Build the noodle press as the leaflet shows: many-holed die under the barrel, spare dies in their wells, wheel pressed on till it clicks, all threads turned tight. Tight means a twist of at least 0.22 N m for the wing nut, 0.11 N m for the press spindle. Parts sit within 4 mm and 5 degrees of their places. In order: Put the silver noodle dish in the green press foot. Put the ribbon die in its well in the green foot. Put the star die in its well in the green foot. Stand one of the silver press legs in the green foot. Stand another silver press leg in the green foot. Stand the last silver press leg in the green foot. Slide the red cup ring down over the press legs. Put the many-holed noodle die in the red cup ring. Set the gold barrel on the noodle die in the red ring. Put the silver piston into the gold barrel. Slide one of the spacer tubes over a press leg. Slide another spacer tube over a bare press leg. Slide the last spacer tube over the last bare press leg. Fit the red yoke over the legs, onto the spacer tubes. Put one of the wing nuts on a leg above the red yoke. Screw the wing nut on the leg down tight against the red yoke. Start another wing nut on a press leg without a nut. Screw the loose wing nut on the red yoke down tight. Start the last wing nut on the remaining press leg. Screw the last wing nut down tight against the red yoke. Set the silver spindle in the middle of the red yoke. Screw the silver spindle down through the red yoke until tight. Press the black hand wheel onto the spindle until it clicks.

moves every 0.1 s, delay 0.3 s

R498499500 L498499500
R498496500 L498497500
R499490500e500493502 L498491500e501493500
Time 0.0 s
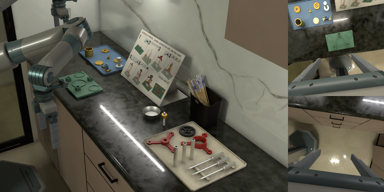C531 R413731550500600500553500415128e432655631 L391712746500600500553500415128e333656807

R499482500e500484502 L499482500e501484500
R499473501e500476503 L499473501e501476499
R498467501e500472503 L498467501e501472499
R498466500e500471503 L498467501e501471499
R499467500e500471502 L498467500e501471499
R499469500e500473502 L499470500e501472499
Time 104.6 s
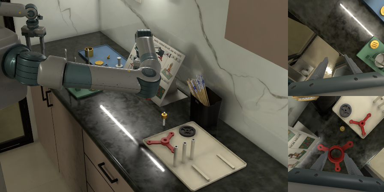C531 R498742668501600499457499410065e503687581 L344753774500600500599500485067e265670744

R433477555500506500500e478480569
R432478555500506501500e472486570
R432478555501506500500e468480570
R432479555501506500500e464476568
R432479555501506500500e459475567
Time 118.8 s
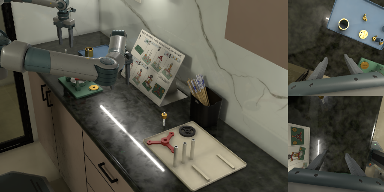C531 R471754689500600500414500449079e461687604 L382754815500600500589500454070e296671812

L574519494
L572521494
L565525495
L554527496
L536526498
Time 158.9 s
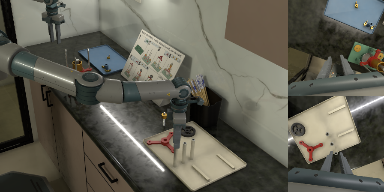C531 R536756572500600500502500400027e452680558 L370738790500600501588500453037e288664812

R499510500
R498505500
hold
hold
hold
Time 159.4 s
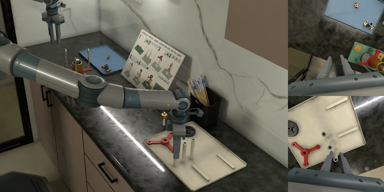C531 R536768571499600500501500400027e453685561 L370738790500600501588500453037e288664812

R499498500500500500473
hold
hold
hold
hold
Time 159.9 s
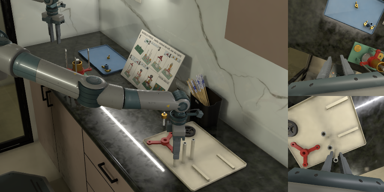C531 R536769572500600500502500400015e453685561 L370738790500600501588500453037e288664812

hold
R498491500
R498484500
R497473502
R494467505
R485464516
R474465529
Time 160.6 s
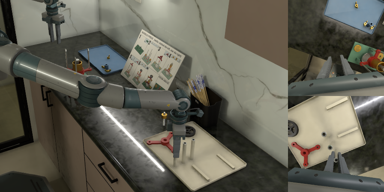C531 R536767572500600500502500400015e453685561 L370738790500600501588501453037e288664812

R462467546
R452468557e487488476
R446469565e491488483
R443471569e495491491
R441473570e500493499
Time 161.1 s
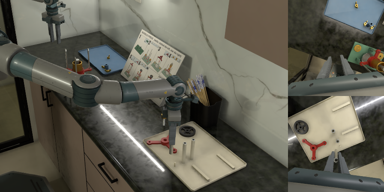C531 R530754579500600499501499400015e449679552 L370738790500600501588501453037e288664812

R441474571e504495506
R441475571e509496514
R441476572e512498520
R441477572e516499528
R441478572e518498533
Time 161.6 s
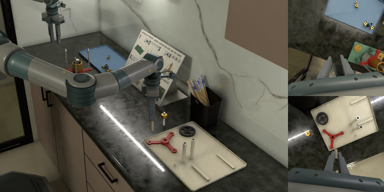C531 R509743606501600499501499400015e447675547 L370738790500600501588501453037e288664812

R441478572
R441478572
R441479572
R441479571
R441480571e520495564
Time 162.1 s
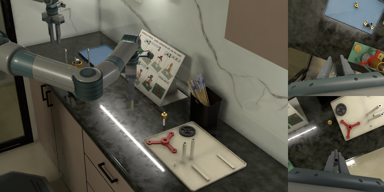C531 R486734634501600499501499400015e452674556 L370738790500600501588501453037e288664812

R441480571e518493570
R442480571e515490576
R441481571e511491581
R442481570e507484581
R441481570e501475582
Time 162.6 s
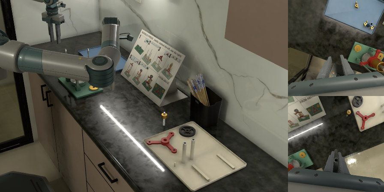C531 R462726663500600499501499400015e461672580 L370738790500600501588501453037e288664812

R442482570e495472584
R442482570
R442483570
R441483570
R441484570
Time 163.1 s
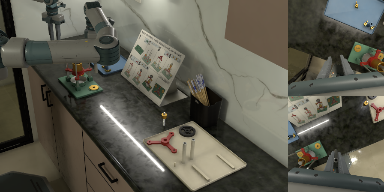C531 R439719692500600499501499400015e463665612 L370738790500600501588500453037e288664812

R442485570
R442487570
R443488569
R446491565
R452495558
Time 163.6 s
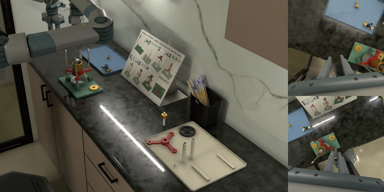C531 R416713721500600499501499400015e454658647 L370738790500600501588500453037e288664812

R463501544e464497544
R475506529
R487509515
R495509505
R499506501
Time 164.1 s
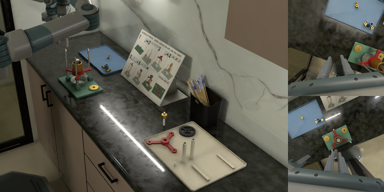C531 R395710747500600498501498400015e436655674 L369738791500600500588500453037e288664812

R499504499
R499501499
hold
hold
hold
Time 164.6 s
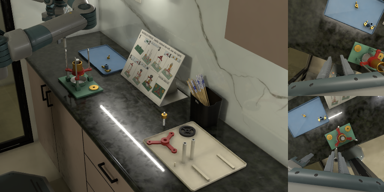C531 R392713751500600500501500400015e433656678 L370738790500600501588500453037e288664812

hold
hold
R500499497
R501499496
hold
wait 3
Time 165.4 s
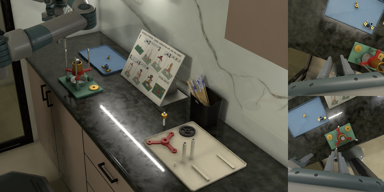C531 R392713751500600500502500400015e433656677 L370738790500600500588500453037e288664812

R500500498
R500502497
R501504496
R501505496
R501505497
R500506497
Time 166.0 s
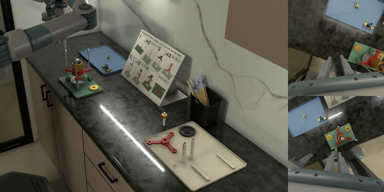C531 R392714751500600500502500400015e434657677 L370738790500600500588500453037e288664812

R500506498
R499507498
R500507498
R499505498
R500503498
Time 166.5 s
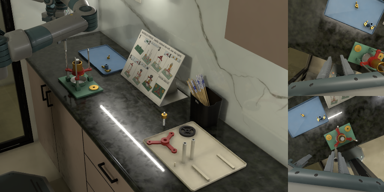C531 R392717750500600500502500400014e434658676 L370738790500600500588500453037e288664812

hold
hold
hold
R499504498
R499511498
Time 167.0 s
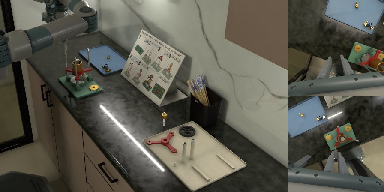C531 R392719750500600500502500400014e434660676 L370738790500600500588500453037e288664812

R499522498
R499534498
R500544499
R500541499
R499541498e500525499
R499540498e499522500
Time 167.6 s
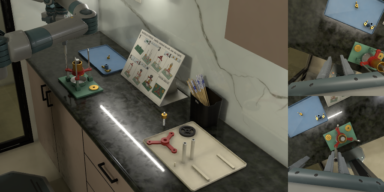C531 R392724750500600500501500400014e435664676 L369738790500600501588500453037e288664812

R499535498
R499528498
R499518499 L500499499
R499512498
R499506498500500501500
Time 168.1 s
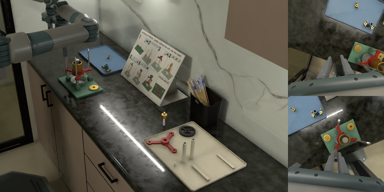C531 R392741750500600500501500400014e435673676 L370738790500600501588500453037e288664812

R500503498
hold
hold
hold
R499499498500500500515
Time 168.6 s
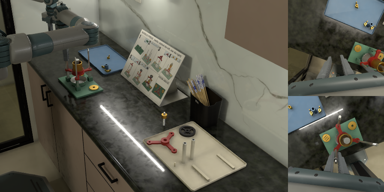C531 R392747750500600500502500400014e435676676 L370738790500600500588500453037e288664812

hold
hold
hold
R499498499
R499492499
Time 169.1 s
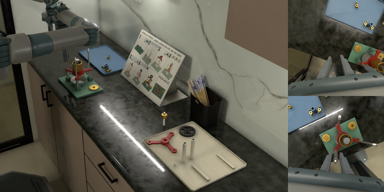C531 R392747750499600500502500400029e435677676 L370739790500600500588500453037e288664812

R500484499
R500468499
R500454498
R500448498
R502450496
R510461486500500499500
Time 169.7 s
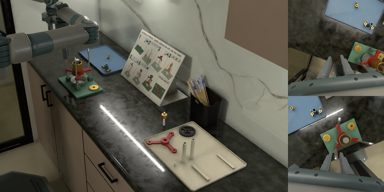C531 R392741750499600500501500400029e435674676 L370739790500600500588500453037e288664812

R521472474500499498500e518481478
R536483458501498497500
R548489445501498496500
R556495435501497496500
R559497431501497495500
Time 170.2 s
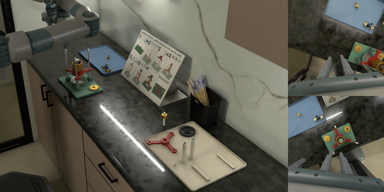C531 R396725746501600500502500400029e437664673 L369739791500600500588500453037e288664812

R561500429500497495500e537498423
R561502429500497495500
R561503428500497495500
R561504428500497495503
R562505428500497495500
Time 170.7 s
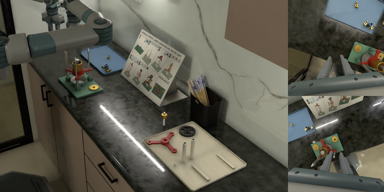C531 R419723720507600503506503400029e454662648 L370739790500600500588500453037e288664812

R561506428500497495500
R561506429500497495500e504503416
R560506429500497495500
R561506429500497494500
R561507429500498494500
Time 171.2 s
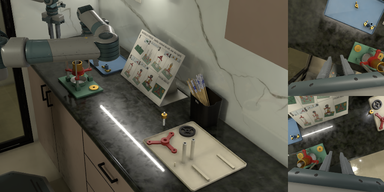C531 R444725692513599505511503401032e463664613 L370738790500600500588500453037e288665812

R561507429500498494500e485507423
R561508429500498495500e481506427
R561508429500497495500e478505431
R561510429500497495500e475505436
R560509430501497494500e474504442
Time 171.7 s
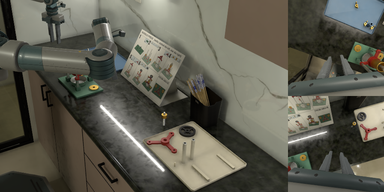C531 R469728664520598506515503401032e460666578 L370738790500600500588500453037e287665812

R560508430501498494500
R560509430500498494500
R560510430500497494500
R561510430500497494500
R561511430500497493500
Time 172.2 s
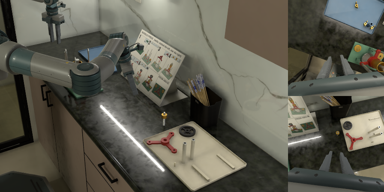C531 R494732636526596508519503402032e450667552 L370738790500600501588500453037e288664812

R560511430500498493500
R560512430500498493500e489502485
R560513431500498494500e492503491
R559515432500498494500e499503498
R555516437500498495500
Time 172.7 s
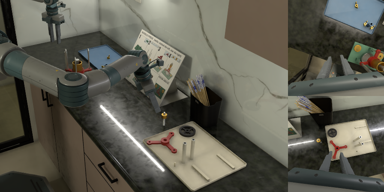C531 R519737609533594510523502403032e441670538 L370738790500600501588500453037e288664812

R548517444500498495500
R537517458
R525517472500499496500
R513514486
R505511495
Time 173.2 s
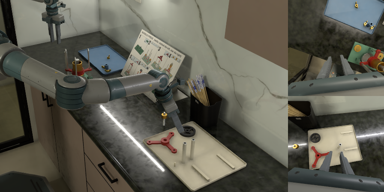C531 R541744583538592511527501404032e440671536 L370738790500600501588500453037e288664812

R501506500
R499503501
hold
hold
hold
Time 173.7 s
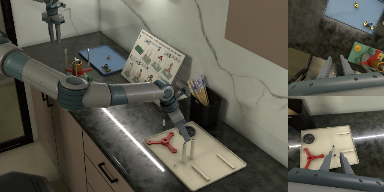C531 R547749577541591512527500404032e441674538 L370738790500600501588500453037e288664812

hold
hold
R498499501
R498498502
hold
R498498501
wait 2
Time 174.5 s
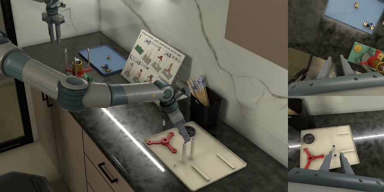C531 R546750578541591511527500404032e441674538 L370738790500600501588500453037e288664812

R500505501500500500497
R501512501500500500495
R501525502
R501534501
R500539501
R499537500
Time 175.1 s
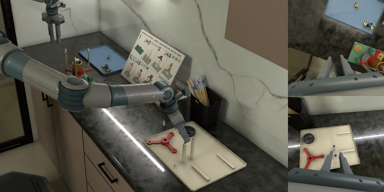C531 R547752578541591511527500404027e441675539 L370738790500600501588500453037e288664812

R499529500e506509510
R499519500
R499509500
R498504500
hold
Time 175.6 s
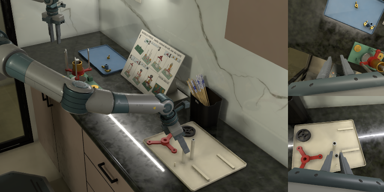C531 R547766578540591511527500404027e443680542 L370738790500600501588501453037e288664812

hold
hold
R499499500500500500473
hold
hold
hold
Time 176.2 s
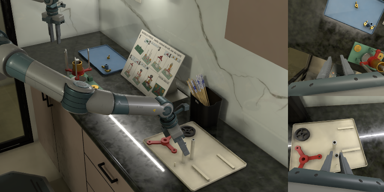C531 R547768578541591512527500404027e443680543 L370738790500600501588500453037e288664812

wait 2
R499492500
R498484501
R498473502
R495465506500499500500
R487463517500498500500
R477463531500496501500
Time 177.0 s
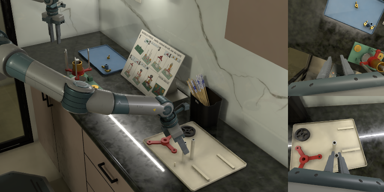C531 R547767578541591511527500404014e443680542 L370738790500600501588501453037e288664812

R466466547500495501500
R458466559500494501500
R452468568500494501500e500490499
R449469571500494501500e504490504
R447471573500494501500e508492510
